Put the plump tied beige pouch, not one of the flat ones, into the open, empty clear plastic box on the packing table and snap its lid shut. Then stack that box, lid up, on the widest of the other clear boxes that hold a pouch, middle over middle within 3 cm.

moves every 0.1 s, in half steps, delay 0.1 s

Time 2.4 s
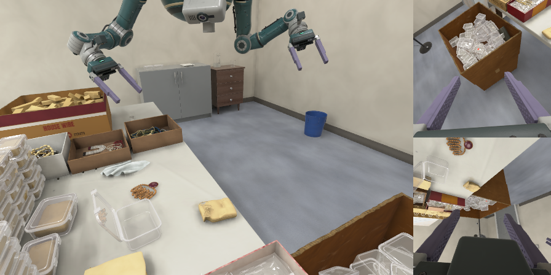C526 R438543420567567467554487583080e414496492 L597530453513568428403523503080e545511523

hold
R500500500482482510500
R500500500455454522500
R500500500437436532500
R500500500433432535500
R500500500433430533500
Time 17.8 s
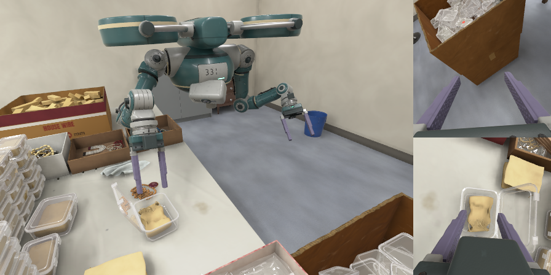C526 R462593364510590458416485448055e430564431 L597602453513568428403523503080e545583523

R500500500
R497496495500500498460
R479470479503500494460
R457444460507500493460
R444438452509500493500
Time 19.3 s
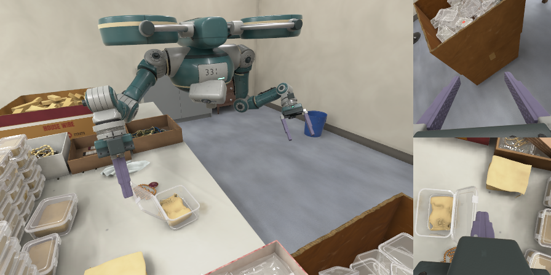C526 R452589354519593468415499448000e429554423 L597602453513568428403523503080e545583523

R565530539
R558544534
R546550529e521538523
R533552521
R522548513
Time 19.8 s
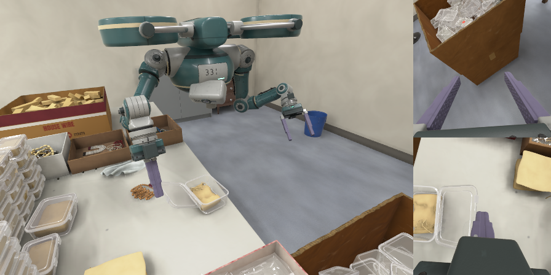C526 R467599363519593468415499448000e434564429 L597602453513568428403523503080e545583523

R513546508
R507542505
R502524502
hold
R500500500
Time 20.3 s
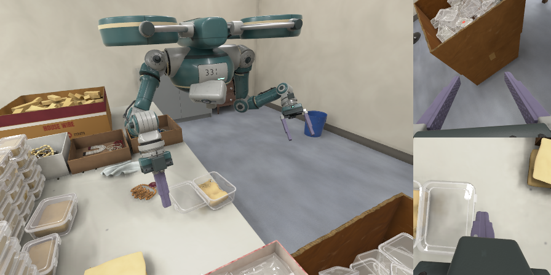C526 R470608365519593468415500448000e436568433 L597602453513568428403523503080e545583523

hold
R498500500 L494500497500502500460
R482502498496500497500 L459498478497514504460
R466508497491500495500 L421496459497526510460
R461514507483498490500 L400496452496532512500
R468520516476498485500 L398494451496532512460
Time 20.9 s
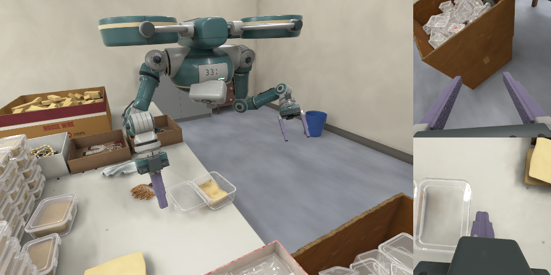C526 R466609365521591465415500448000e432569435 L588602449504567426403520512071e544583522

R471522520472498484500 L401496454494532513500
R471522520472498484500 L400494452494534513500
R469520518474500482500 L402494452496534512500
R471520518474500484500 L401494454496534512500
R482512512483500492500 L401494456494532511500
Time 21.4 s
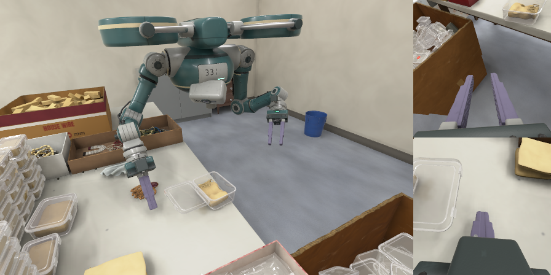C526 R457615369534577446415500447000e421575455 L561601435475563427409511540031e541584516

R493504505494500497500 L401494456494532513500
L404492452494532513500
L403492454496534512500
L403494456496532512500
L405496456494532511500
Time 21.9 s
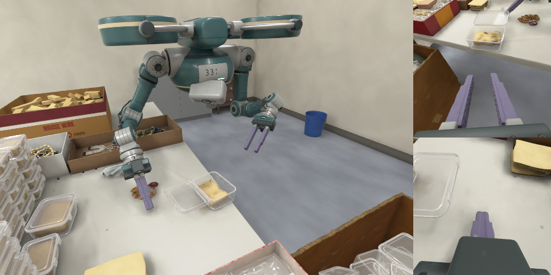C526 R455616371537571440415500447000e420575461 L535599423447556436425504566031e539584506

L405498455494528511500
L410502451497524510500
L410508449497522508500e499484449
L418510450497516506500e508484455
L452510469500508502500e508490473
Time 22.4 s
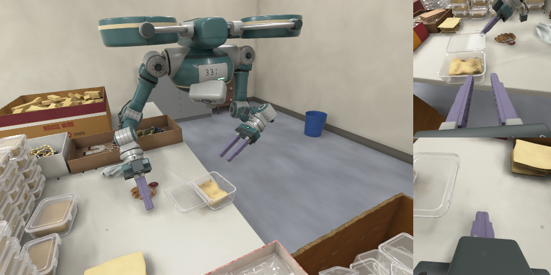C526 R455616371537571440415500447000e420575461 L509599410428548451444500583031e537581492

L485504490
hold
R500500500
hold
L500500498
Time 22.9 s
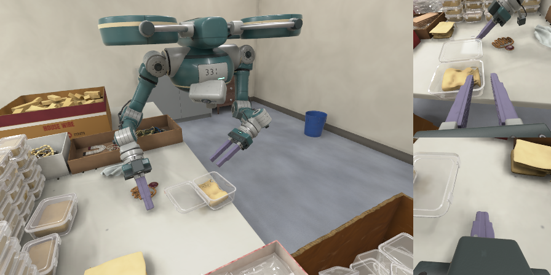C526 R455616371537571440415500447000e420575461 L503600406425547453447500585031e538580488

L489508492
L470522482e497496490
L457532474e498494484
L459534476e497492481
L467532479e500492484
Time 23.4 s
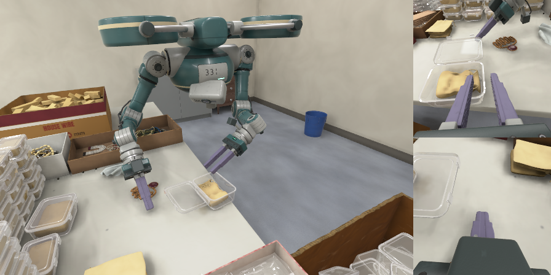C526 R455616371537571440415500447000e420575461 L497605402425547453447500585031e538579486

L476530485e504492486
L487524492
hold
hold
hold
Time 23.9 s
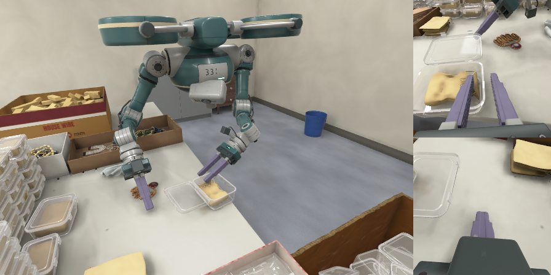C526 R455616371537571440415500447000e420575461 L492611399425547453447500585031e538578483

L500500500500500500496
hold
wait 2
L500500500500500500496
hold
L500500500500500500496
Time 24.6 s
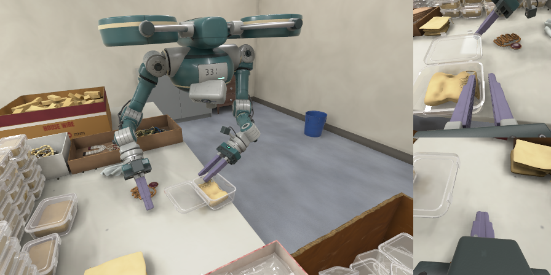C526 R455616371537571440415500447000e420575461 L492611399425547453447500585023e538578483

hold
L500500500500500500496
hold
L500500500500500500496
hold
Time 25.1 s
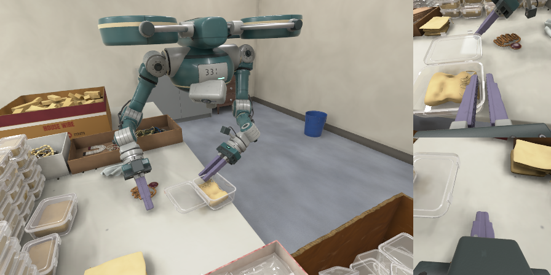C526 R455616371537571440415500447000e420575461 L492611399425547453447500585015e538578483

L500500500500500500497
hold
L500500500500500500497
hold
hold
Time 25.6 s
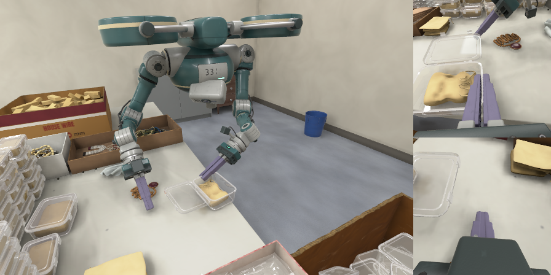C526 R455616371537571440415500447000e420575461 L492611400425547453447500585003e538578483

hold
L500500498e510500499
L500500498500500500506e527500498
Le539500497
Le541498496
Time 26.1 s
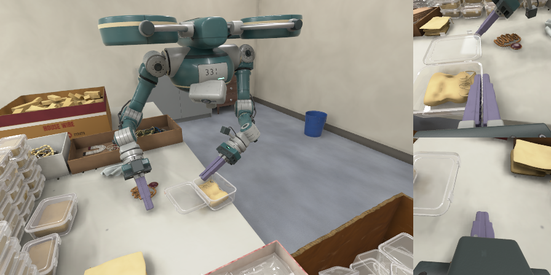C526 R455616371537571440415500447000e420575461 L492611399425547453447500585002e540578483

Le541494494
Le542490492
L500500500e538488491
L481500489e509486479
L457500474e474482466
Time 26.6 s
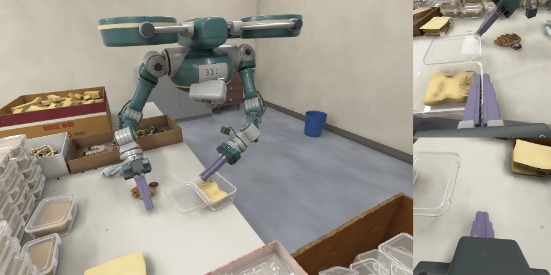C526 R455616371537571440415500447000e420575461 L492611399425547453447500585003e551576481

L440500465e453476457
L438500463e451470457
L461500476
L485500490
hold
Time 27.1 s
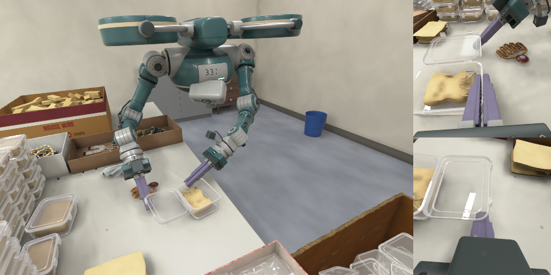C526 R455616371537571440415500447000e420575461 L479611391425547453447500585003e542570471

hold
R506478503
R511456508
R517446510
R521444511502500500500
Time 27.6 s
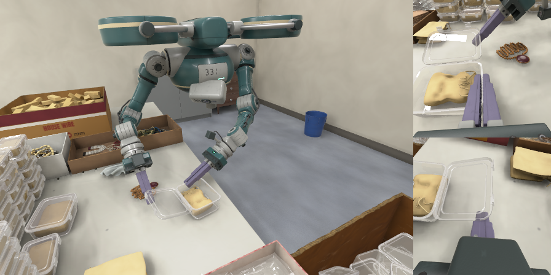C526 R456610372537571440415499447000e419575461 L479611391425547453447500585003e541570471

R529444510504500503500
R537444509506500503500
R548450505511500506500
R555454498519500511500
R562460492520500513500
